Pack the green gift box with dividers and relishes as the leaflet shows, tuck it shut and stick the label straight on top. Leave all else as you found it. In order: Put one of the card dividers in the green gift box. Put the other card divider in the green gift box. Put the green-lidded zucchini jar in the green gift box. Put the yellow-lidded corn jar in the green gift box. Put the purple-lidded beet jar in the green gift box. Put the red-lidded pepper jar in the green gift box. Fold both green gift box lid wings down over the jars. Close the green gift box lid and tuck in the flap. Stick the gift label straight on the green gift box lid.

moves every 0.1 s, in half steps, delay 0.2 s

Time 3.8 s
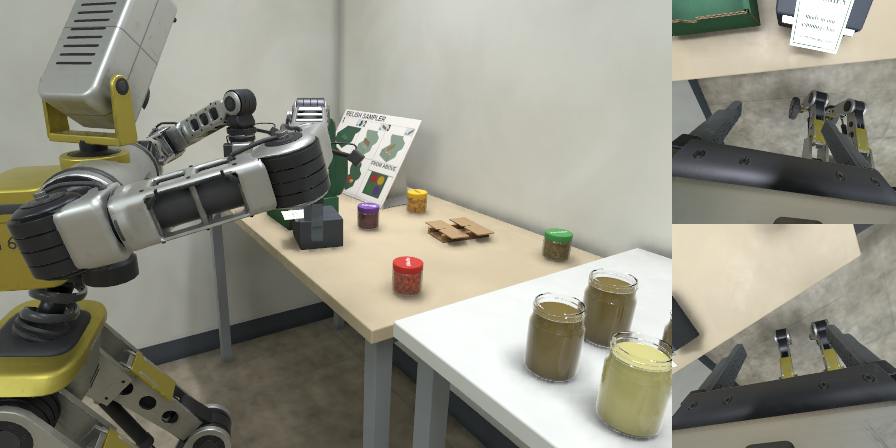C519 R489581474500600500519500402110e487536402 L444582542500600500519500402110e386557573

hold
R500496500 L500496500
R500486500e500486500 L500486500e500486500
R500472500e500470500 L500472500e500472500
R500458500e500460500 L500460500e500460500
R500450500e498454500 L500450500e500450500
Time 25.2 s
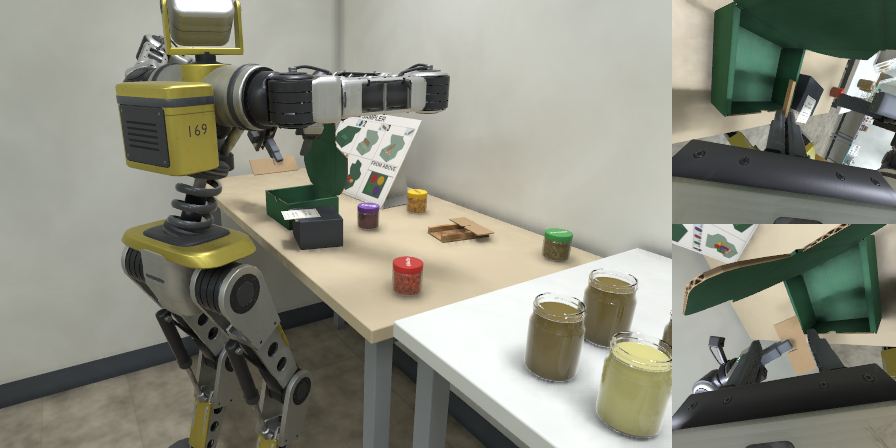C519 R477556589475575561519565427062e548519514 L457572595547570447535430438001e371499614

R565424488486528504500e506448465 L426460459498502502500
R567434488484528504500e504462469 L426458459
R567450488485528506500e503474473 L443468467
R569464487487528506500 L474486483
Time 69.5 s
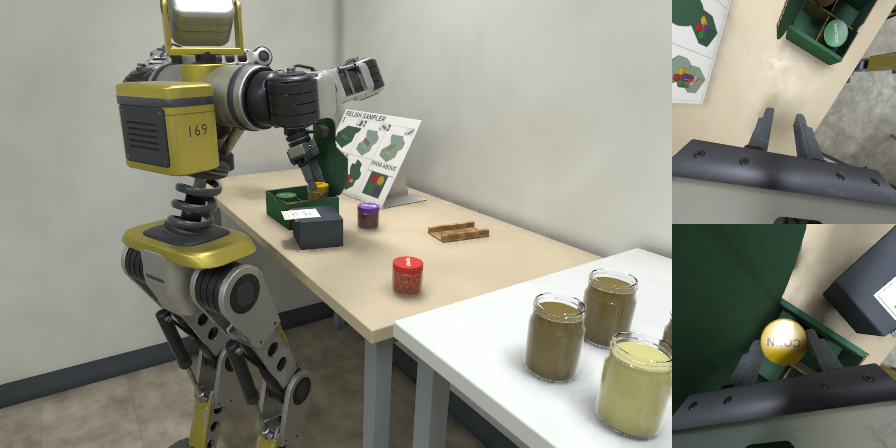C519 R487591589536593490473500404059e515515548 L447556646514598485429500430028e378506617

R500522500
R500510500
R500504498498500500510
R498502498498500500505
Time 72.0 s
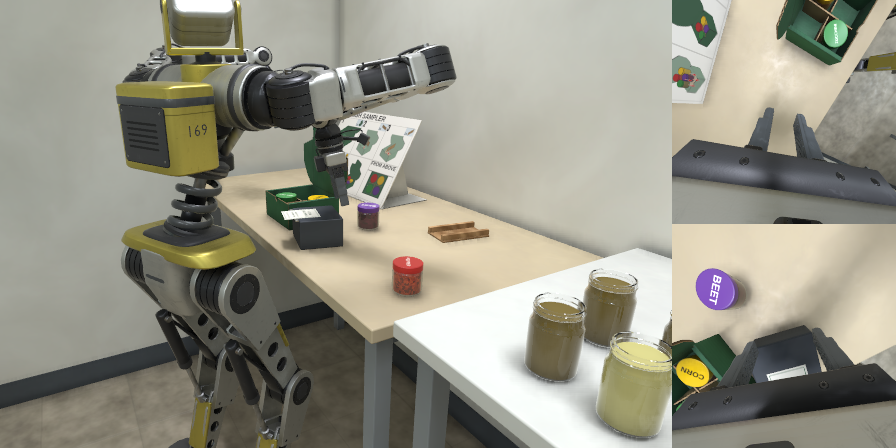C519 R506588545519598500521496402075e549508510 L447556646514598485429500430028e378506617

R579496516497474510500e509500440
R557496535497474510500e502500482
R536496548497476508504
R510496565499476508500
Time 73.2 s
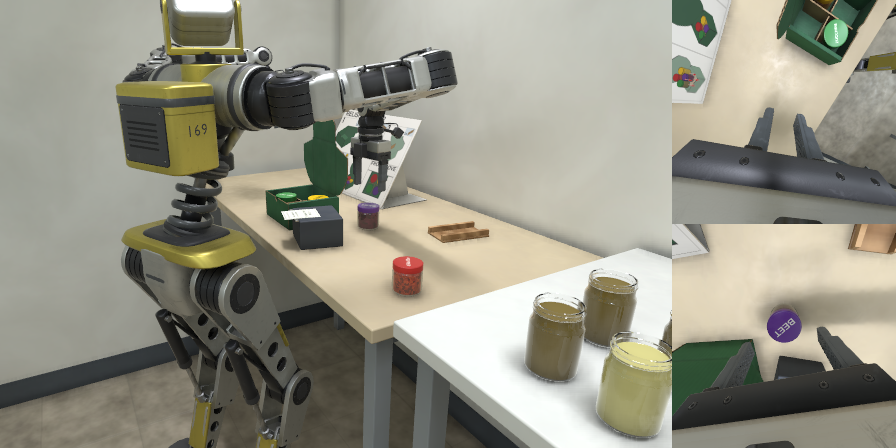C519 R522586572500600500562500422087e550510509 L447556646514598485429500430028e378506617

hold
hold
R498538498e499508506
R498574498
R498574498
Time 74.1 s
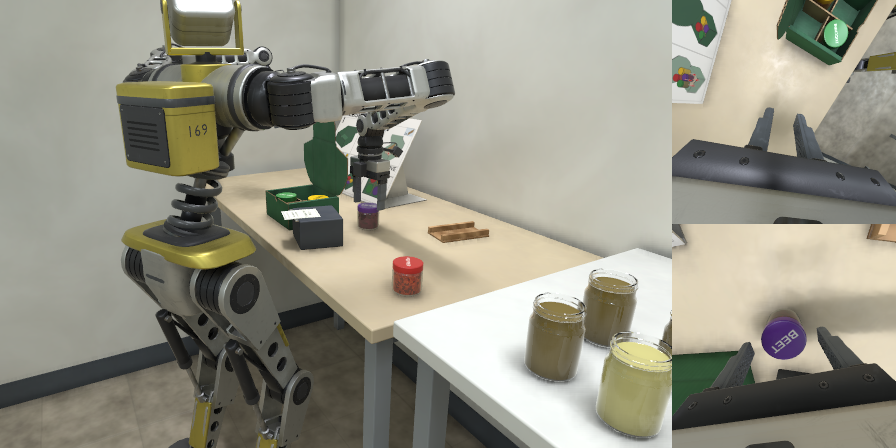C519 R522599572500600500562500422087e549516512 L447556646514598485429500430028e378506617

R500500500500500498460
R502500500500500498460
R500500500500500500475
hold
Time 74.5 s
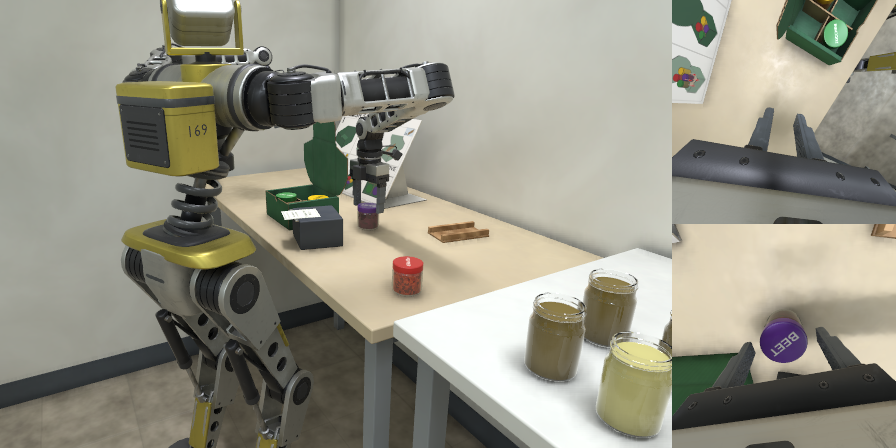C519 R522601572500600500562500421069e549516512 L447556646514598485429500430028e378506617

hold
hold
R500464500
R500430500
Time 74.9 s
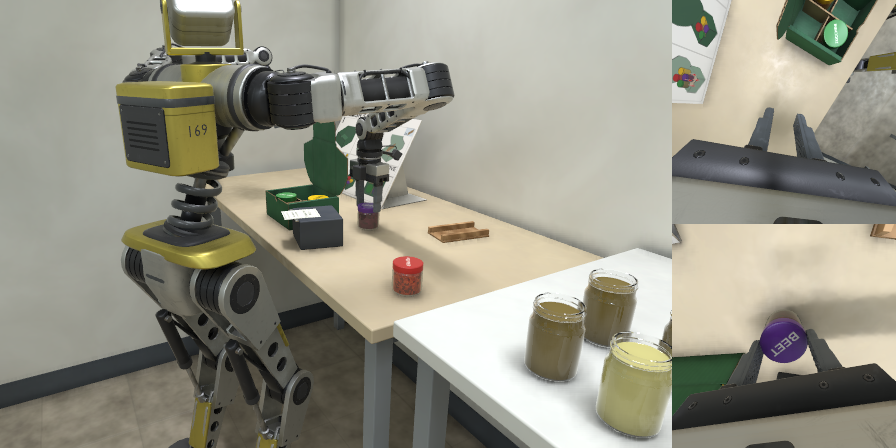C519 R522601572500600500562500421059e549516512 L447556646514598485429500430028e378506617

R500410502500498500500
R500408500500496500500e498454486
R500404502500494500500e498452484
R500404500500492500500e495456489
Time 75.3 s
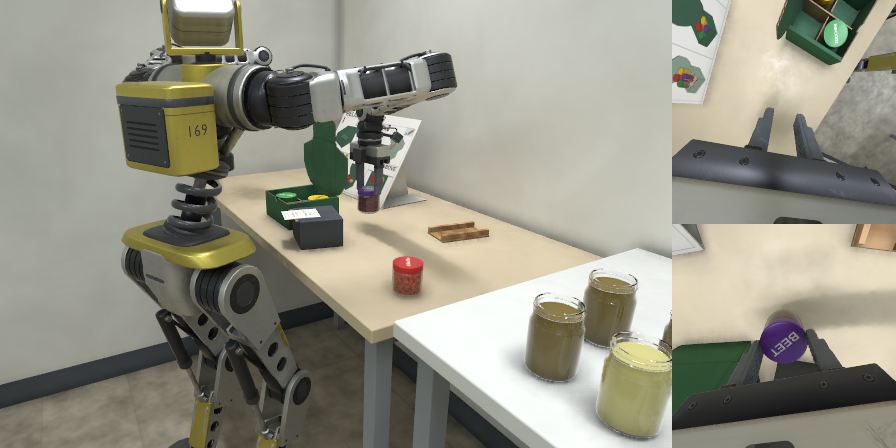C519 R522586572500600500563500422059e550511509 L447556646514598485429500430028e378506617

R500402500500490500500e494458487
R500402500500488500500e492460487
R500400500500488500500e491462491
R500400502500490500500e489462493
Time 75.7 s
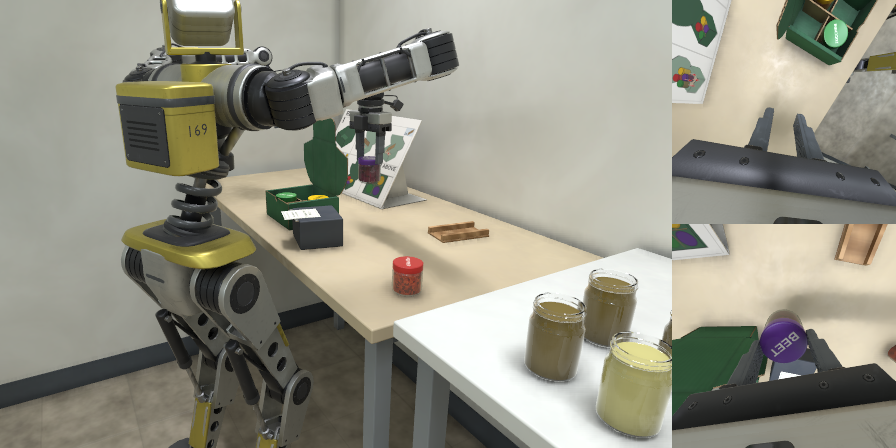C519 R522565572500600500568500426059e549501506 L447556646514598485429500430028e378506617

R500396502500490500500e485460496
R496394500500488500500e482460500
R490396501500486500500e480460504
R484402504500488500500e477462509
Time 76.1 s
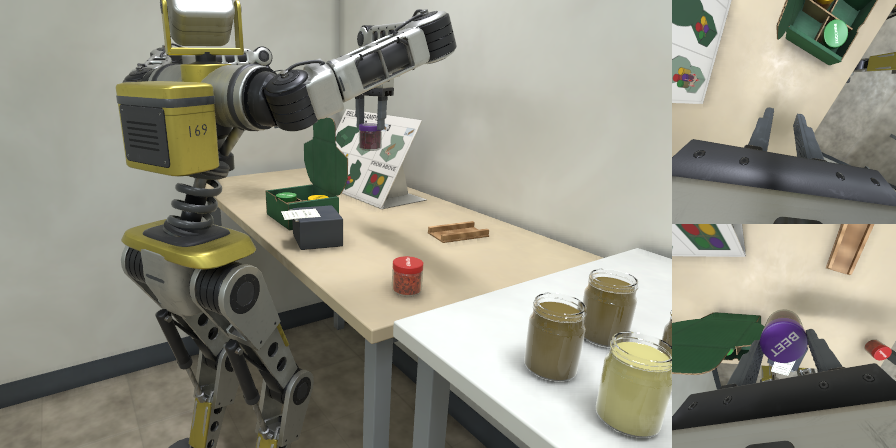C519 R522543572500600500574500432059e547493504 L447556646514598485429500430028e378506617

R476418505500488500500e476466515
R467434506500488500500e476470517
R457450507500490500500
R449464508500492500500
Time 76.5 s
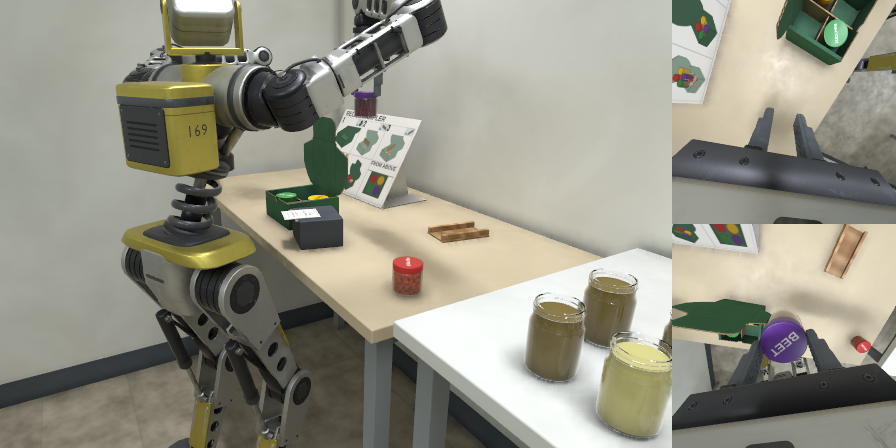C519 R518523573500600500580500440059e542485506 L447556646514598485429500430028e378506617

R441480509500492500500
R437496512500492500500
R437512512500492500500
R439526510500490500500
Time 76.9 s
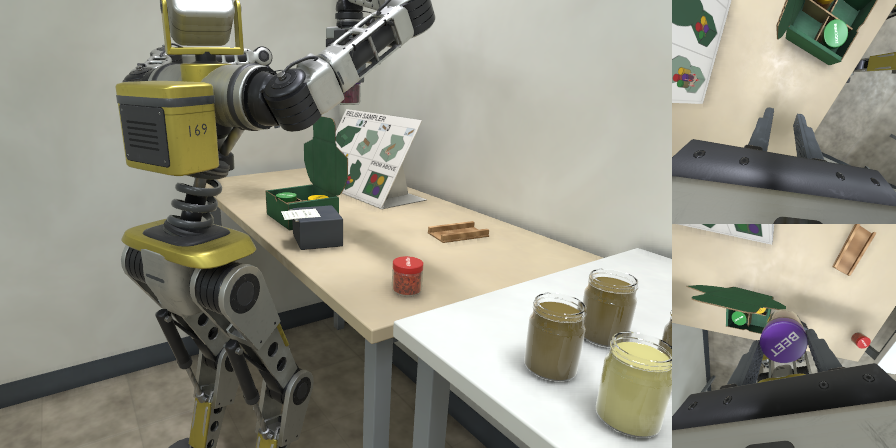C519 R506517575500600500584500445059e537480511 L447556646514598485429500430028e378506617

R441542509500490500500e485502524
R445556509500490500500e487508526
R449570508500488500500e492518529
R453584508500488502500e496526533
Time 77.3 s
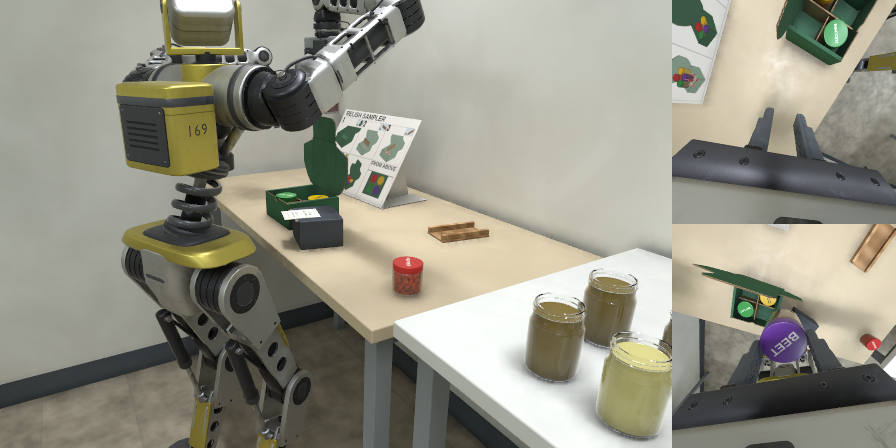C519 R493524577500600500587500451059e533480517 L447556646514598485429500430028e378506617

R459594507500488502500e496530533
R463596507500488500500
R467596506500488500500
R468592504500490500500
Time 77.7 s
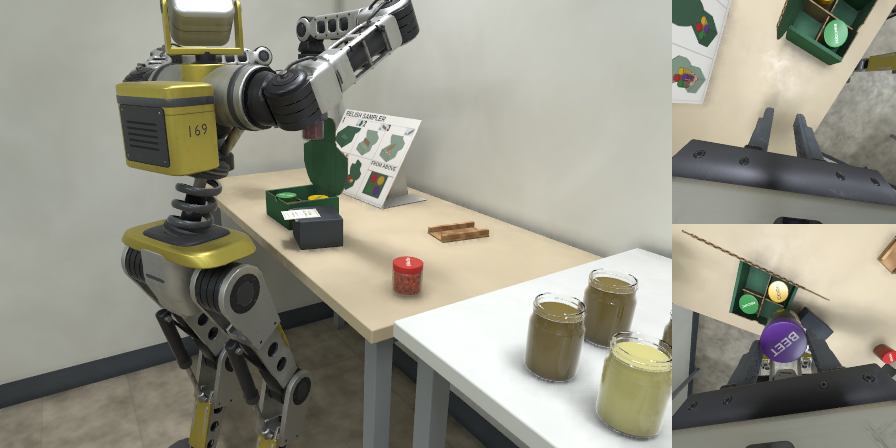C519 R483543579500600500591500460059e531485524 L447556646514598485429500430028e378506617

R470590504500490500500
R468590504500488500500e484536534
R468590506500488500500e482538534
R472582505502490500500e480538533
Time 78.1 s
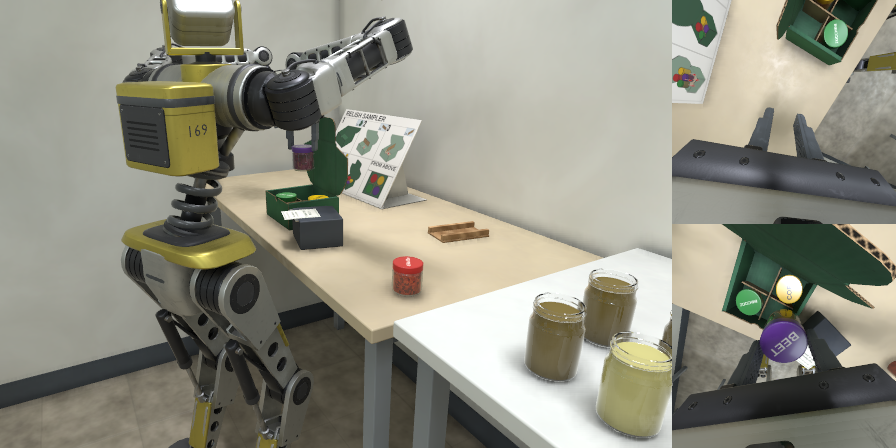C519 R476564580500600500595500467059e529494532 L447556646514598485429500430028e378506617

R482550502
R494516499
hold
hold
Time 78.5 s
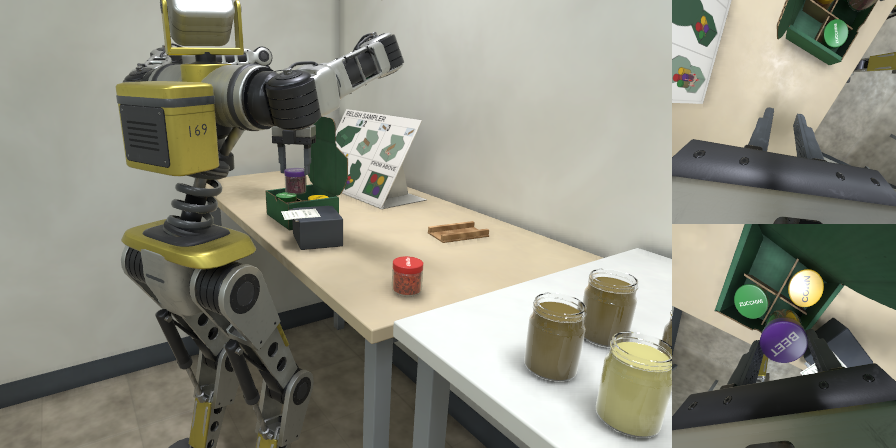C519 R471578581500600501596500473059e525501538 L447556646514598485429500430028e378506617

hold
hold
R500530500
R500560500
R500568500498498500500
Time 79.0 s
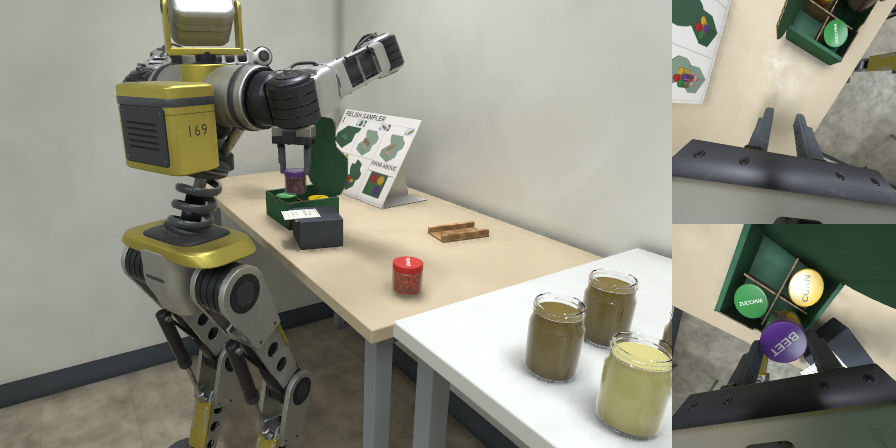C519 R471578581500600501596500473059e525501538 L447556646514598485429500430028e378506617

R500560502
R498552500e491524511
R500544498
R500532500
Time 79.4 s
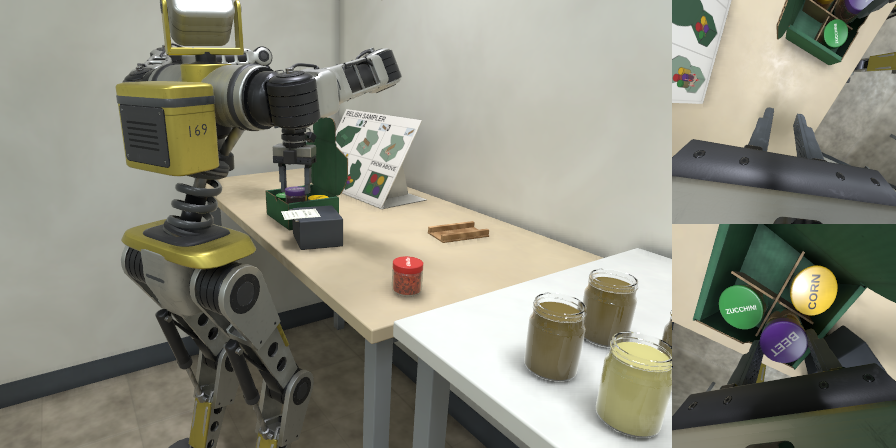C519 R471593581500600499596500473059e525509541 L447556646514598485429500430028e378506617

R500522500
R500510500
R500504500500500500510
R500500500500500500505
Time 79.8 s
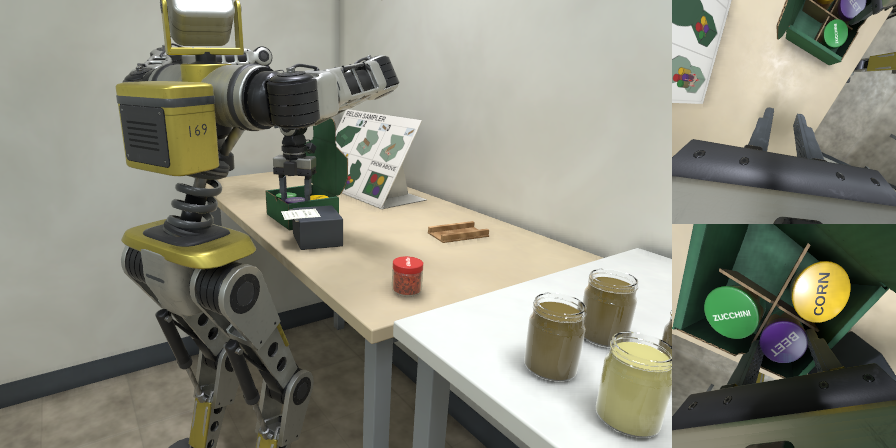C519 R471600581500600500596500473059e523513543 L447556646514598485429500430028e378506617

hold
hold
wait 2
R500486500 L500464500
R500470500 L500428500
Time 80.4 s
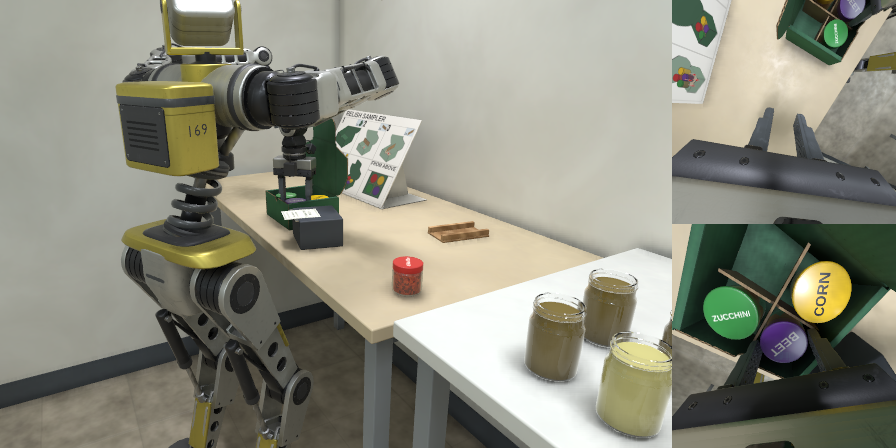C519 R471600581500600500596500473064e523513543 L447556646514598485429500430028e378506617

R500456500 L500412500
R500450500 L500416500
R500442500 L502416500e521460491
R500440500 L502422500e521462489
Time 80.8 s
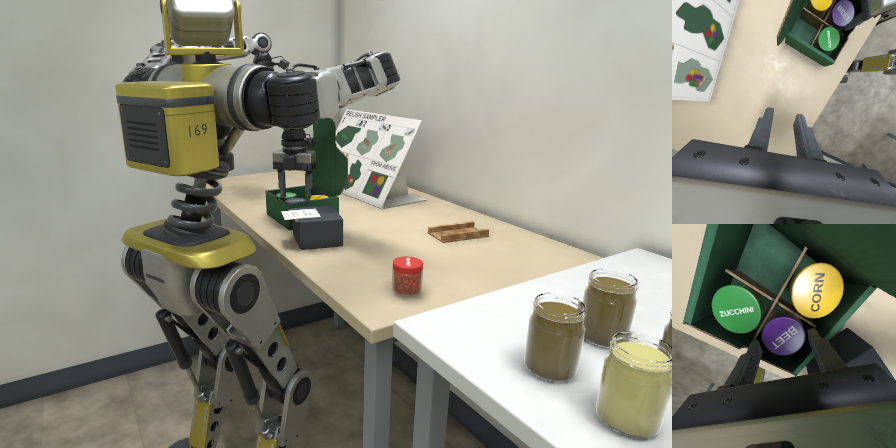C519 R471594581500600500596500473064e524510542 L447544646514598485429500430028e379502616

R500462500 L500452498e513478494
R500488500
hold
L500500502
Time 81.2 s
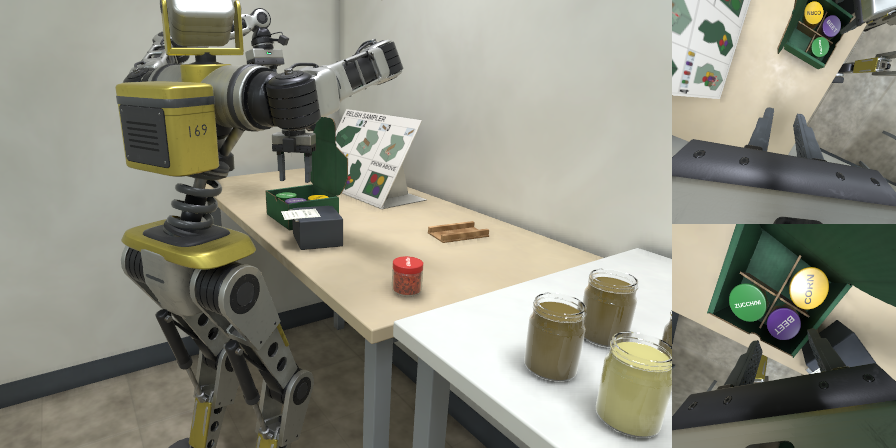C519 R471583580500600500596500473064e525504540 L448528646514598485428500430028e383495614

hold
L500500500
hold
B500500496
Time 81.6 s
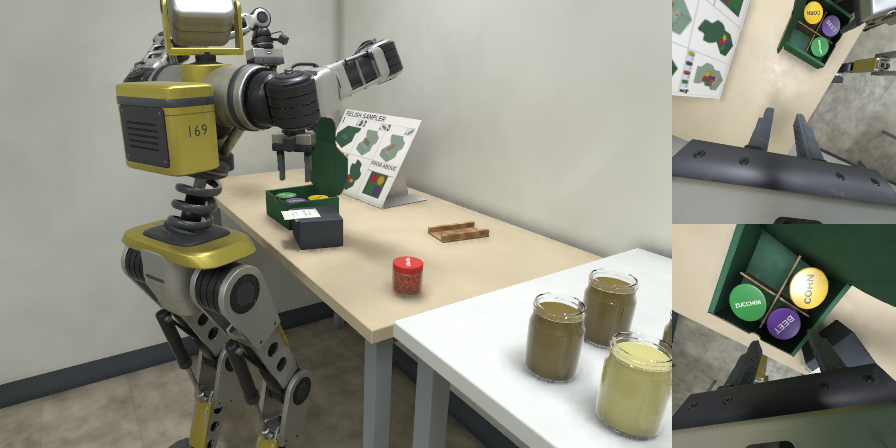C519 R471583581500600500596500473064e525504540 L447528646514598485428500430028e383495614

B499500489
B498500481
B498500473
L502500500 B497500465
R502500500 B497500458
